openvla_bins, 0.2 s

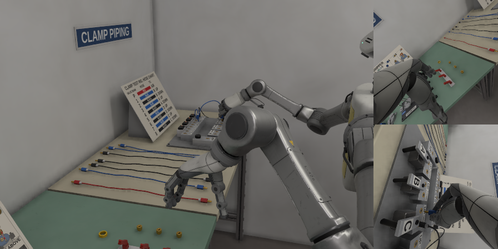R 184 -50 1786, -40 47 79, -83 18 -52, 0, tips 17 41 134, 17 63 135, 7 48 68, -11 47 60. L 29 179 776, 1 95 32, 89 13 -43, 104, tips 9 10 133, 25 -112 135, 7 -113 135, -11 -113 131. Base. Camera 1469, -1 -95 -32

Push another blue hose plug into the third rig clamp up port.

128 133 129 127 130 130 0 128 128 128 128 128 128 128 128 128 128 128 128 128 128 128 128 128 128 255 128 128 128 128 128 128 128 128 128 128 128 128 128 128 128
